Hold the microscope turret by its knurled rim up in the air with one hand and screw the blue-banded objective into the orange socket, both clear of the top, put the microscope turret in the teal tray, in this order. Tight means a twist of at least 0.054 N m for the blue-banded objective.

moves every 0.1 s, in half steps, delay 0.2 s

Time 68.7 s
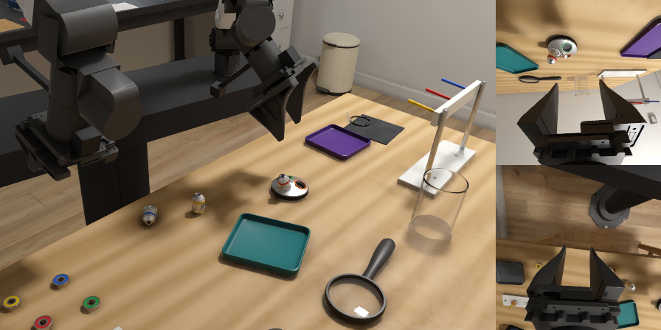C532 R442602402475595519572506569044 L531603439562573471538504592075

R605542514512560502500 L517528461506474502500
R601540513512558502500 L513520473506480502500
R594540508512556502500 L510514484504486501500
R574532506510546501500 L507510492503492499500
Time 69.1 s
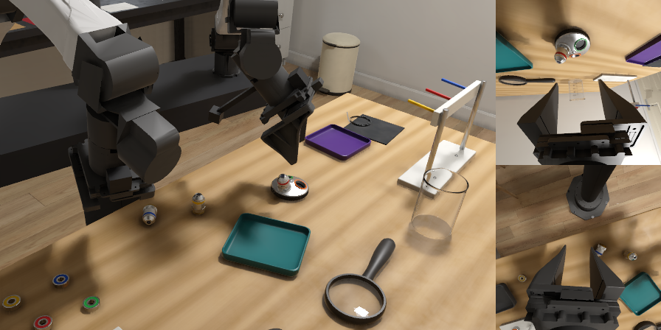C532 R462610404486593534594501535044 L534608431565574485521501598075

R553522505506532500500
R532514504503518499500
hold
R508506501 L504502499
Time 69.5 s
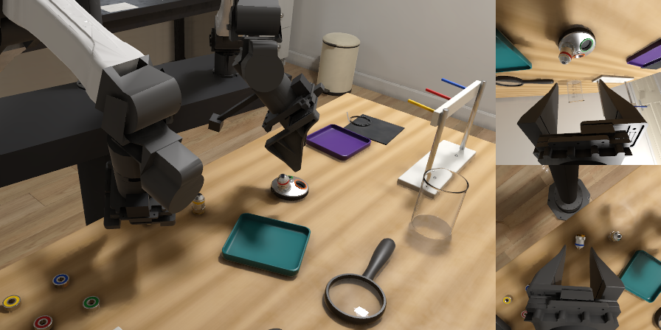C532 R473614405495591541599500512044 L535609430566574488518500598075

R504504501502502501500
hold
hold
R503504505 L503502503500498500500
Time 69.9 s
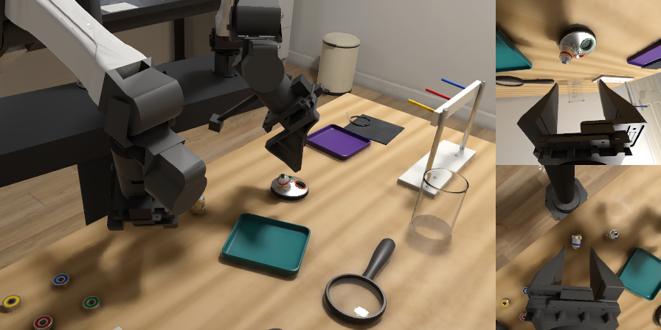C532 R474614405496591541599500510044 L535609430566574488518501598075

R500508506 L499510504
R496514511502502501500 L494522504496498501500
R494524517504502501500 L494538506493496502500
R496528520504504499500 L490548509492496504500
R499528515 L492552504
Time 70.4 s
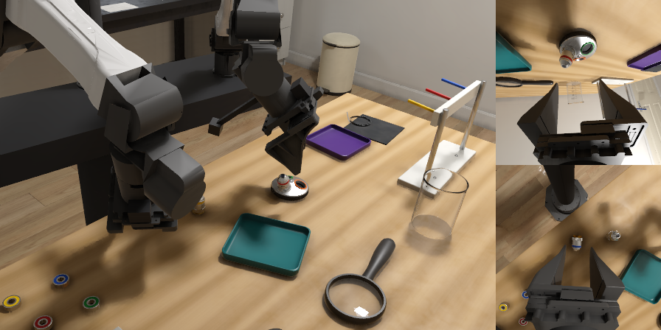C532 R473617407495590543600501510044 L534613431566574487516503599075

R501528511 L496550501
R504520508 L499540497
R503514505 L497528501
L496518501500500500500
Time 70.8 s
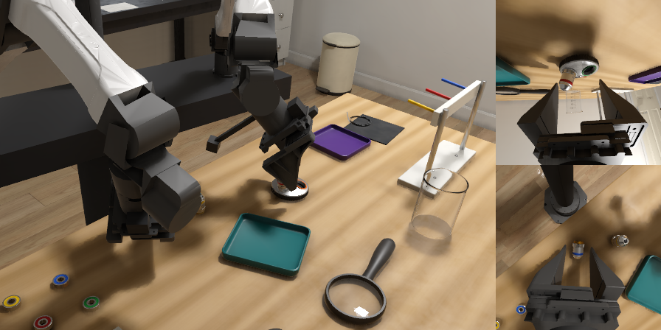C532 R473623409496590543600500508044 L534622431565574486515506599075

R501504504
L499510504
hold
L497508503502500501500
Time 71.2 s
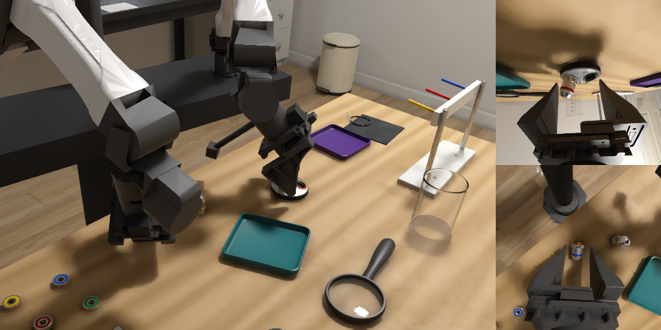C532 R473624409496590543600500508044 L533623431565574485515506599075

hold
R501502503502500501500
R501506503 L496508505
R501512504502498501500 L493510508501500503500
R501516503 L492516510
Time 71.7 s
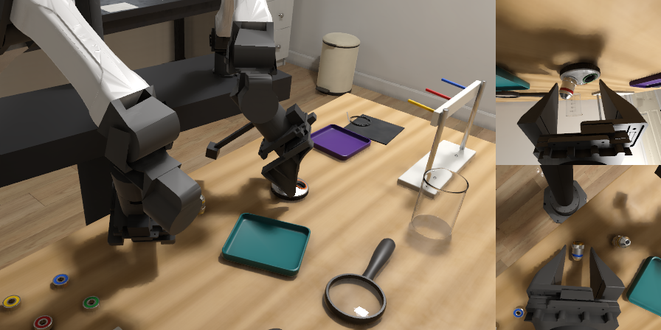C532 R473624409496590543600500508044 L533624431565574485515506599075

R503516505502498501469 L493520508
L495518503
R502506501 L497518501
L498514499
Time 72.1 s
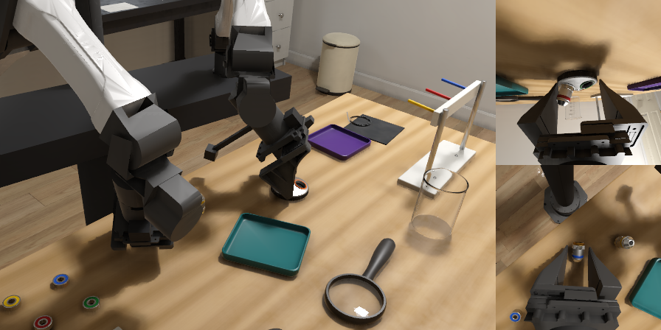C532 R473627409495590544600501509022 L532627433565575486515506599075

hold
hold
L497508501502502501485
hold
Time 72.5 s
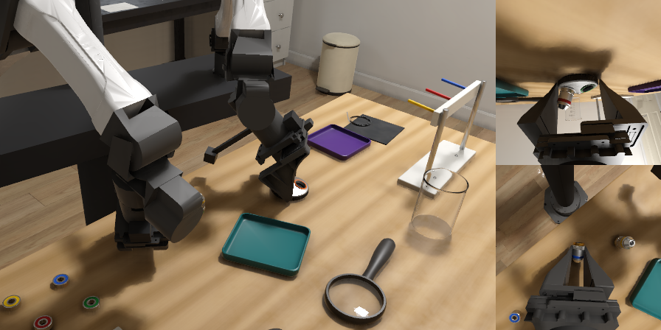C532 R473626409495590544600501509021 L532627433565575486515506599075

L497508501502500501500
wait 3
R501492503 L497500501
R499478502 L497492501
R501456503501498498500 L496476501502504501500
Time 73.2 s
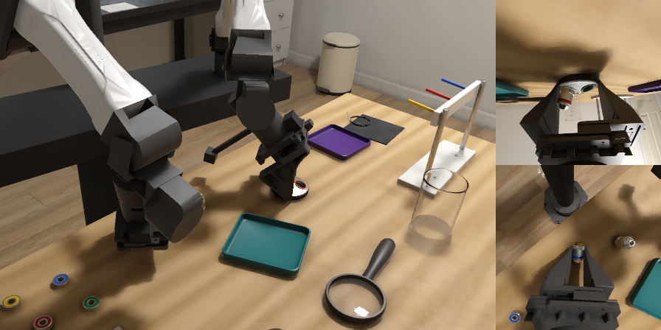C532 R473626409495590544600501509021 L532627433565575486515506599069

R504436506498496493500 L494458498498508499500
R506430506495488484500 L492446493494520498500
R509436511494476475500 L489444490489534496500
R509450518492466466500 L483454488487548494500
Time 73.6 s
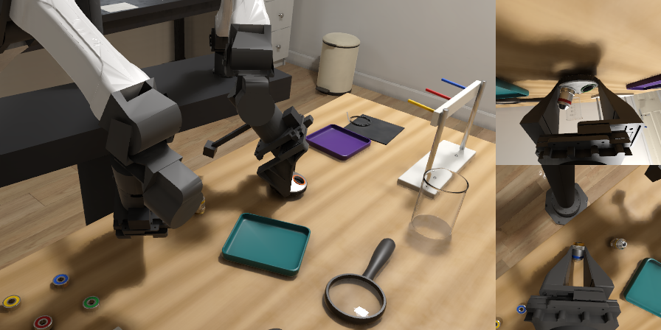C532 R472619409496590544599499511021 L531624434563576485519504598069

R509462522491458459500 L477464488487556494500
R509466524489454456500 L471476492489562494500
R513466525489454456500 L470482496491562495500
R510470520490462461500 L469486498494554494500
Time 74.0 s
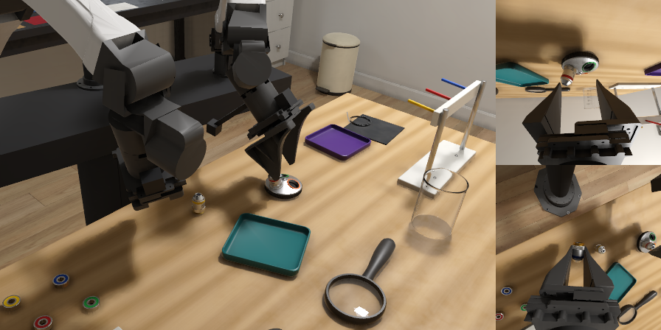C532 R475610413510592538589475539021 L527616432555571456554510583060

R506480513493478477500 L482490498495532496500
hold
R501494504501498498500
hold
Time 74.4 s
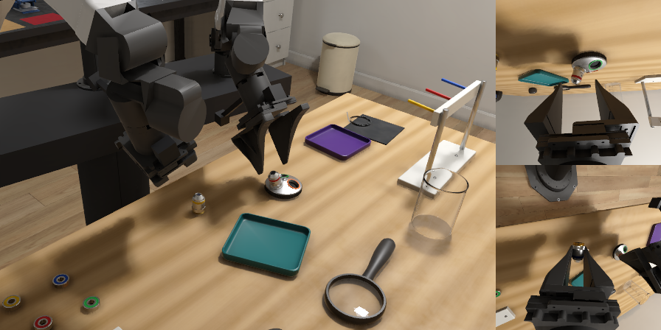C532 R476607415519592535575463554021 L523615432544569442573510567060

R500500500500500500500 L500500500500500500515
L502500501500496500500
L508500501502488501500
L516502501503476503500
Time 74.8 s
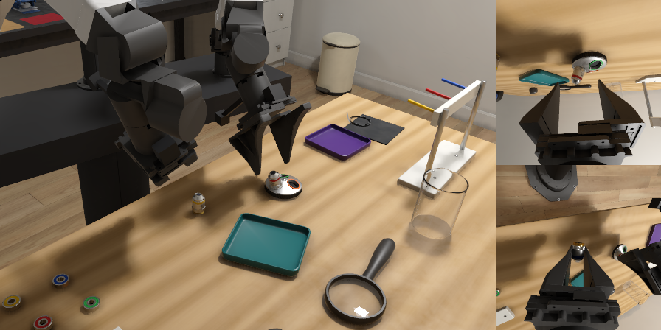C532 R476607415519592535576463554021 L523615432544569442573510568075

L521506501505462504500
L520512503505456504500
L524518504506456502500
L518526504506466502500
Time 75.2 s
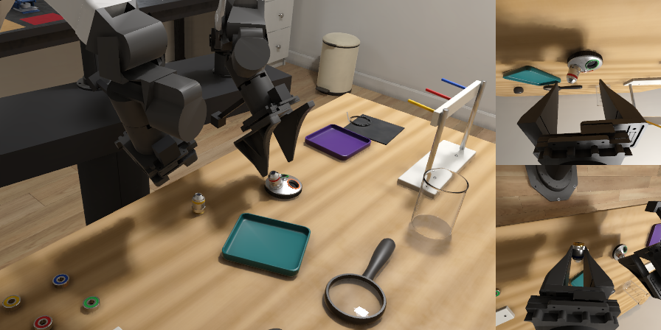C532 R476607415519592535575463554021 L526616432554571455556510582075

L513532500504478501500
L504530499502490501500
L500524500502496501500
L501516498
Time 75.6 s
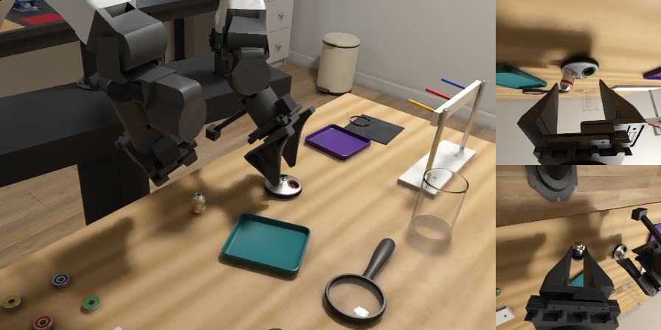C532 R476607415519592535575463554021 L529621433560573466541508591075

hold
hold
hold
L503506499500496500500
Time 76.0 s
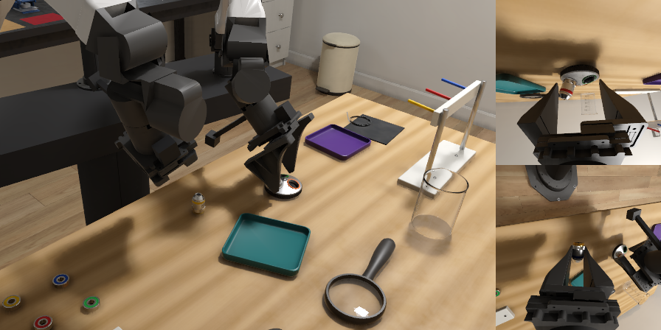C532 R476607415519592535575463554021 L529623433559573467541508591075

L502512501502492501500
L500518500
L504520501503496499500
L499526502
L501530504504498501500
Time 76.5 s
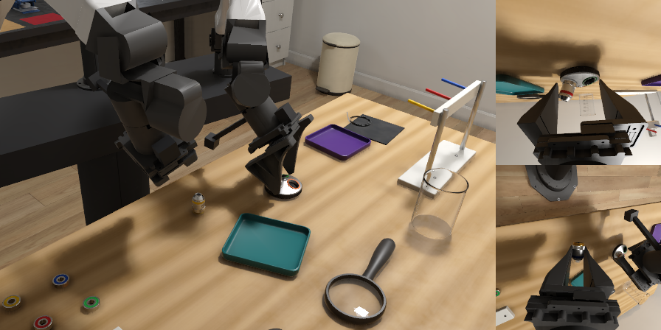C532 R476607415519592535575463554021 L529624432561573469538508592075

hold
hold
L494530506504500506485
hold
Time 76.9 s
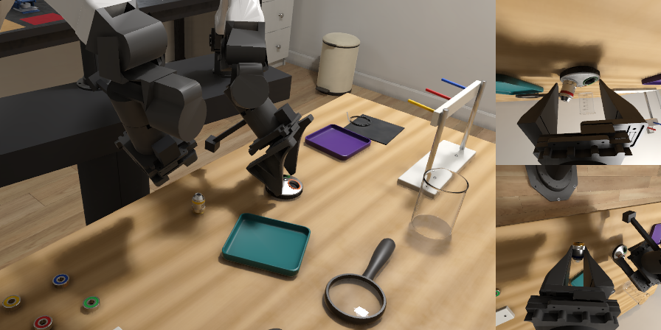C532 R476607415519592535575463554021 L530624432562572470537507593075

hold
hold
L492528506503500505494
hold
L494530506
L494530506504500508500
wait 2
L492516504504502508510
L493506502
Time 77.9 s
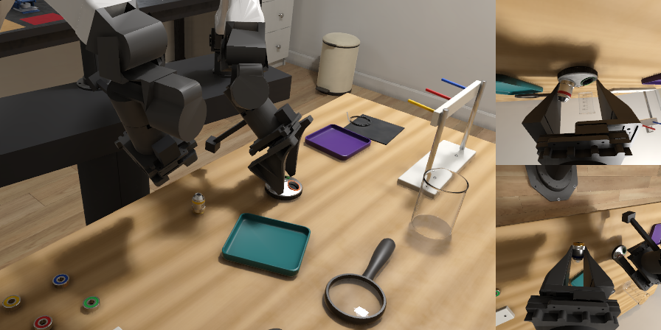C532 R476607415519592535575463554021 L530624432563572470537507593065

L493506502
L495508503
L498512499501500503500
L499518497
